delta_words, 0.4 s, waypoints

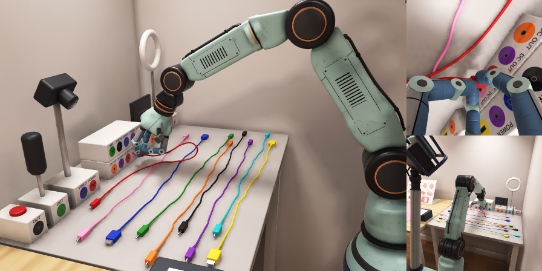R -182 400 956, -46 88 15, -83 -48 28, 4, tips 0 -5 133, 12 4 145, -12 4 145. Base. Camera 446, -1 35 94, 100 2 0

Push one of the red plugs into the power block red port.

R left 6 down 12 near 5 tipnear 1 tipright 3 close 4t500503499i482493489m517493490 B500500500
